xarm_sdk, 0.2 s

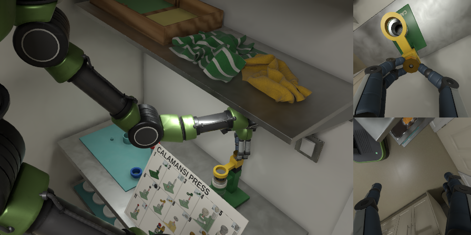R 602 -220 113, 0 0 -100, 100 0 0, 126, tips 0 -75 146, 12 74 147, -12 74 147. L 658 368 213, 0 1 -100, -3 100 1, 22, tips 0 19 144, 12 -23 147, -12 -17 146. Base. Camera 330 -596 1088, 8 80 -59, 100 -7 4
right.set_servo_cartesian([601.9, -219.8, 112.7, -179.8, 0.1, 90.0])
right.set_gripper_position(850)
right.move_thumb(0.0, -74.8, 145.6)
right.move_index(11.5, 73.6, 146.7)
right.move_middle(-11.5, 73.6, 146.7)
left.set_servo_cartesian([658.3, 367.5, 213.1, 179.7, 0.1, -178.2])
left.set_gripper_position(147)
left.move_thumb(0.0, 19.3, 144.4)
left.move_index(11.5, -22.6, 146.8)
left.move_middle(-11.5, -16.5, 145.6)
base.move(0.0, 0.0, 0.0)

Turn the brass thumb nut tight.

right.set_servo_cartesian([600.9, -219.7, 113.5, -179.9, 0.0, 90.0])
left.set_servo_cartesian([654.3, 366.4, 212.9, 179.8, 0.1, -178.9])
left.set_gripper_position(48)
left.move_thumb(0.0, -1.4, 135.8)
left.move_index(11.5, -1.6, 139.3)
left.move_middle(-11.5, -5.8, 141.5)
base.move(-0.3, 0.1, 0.0)
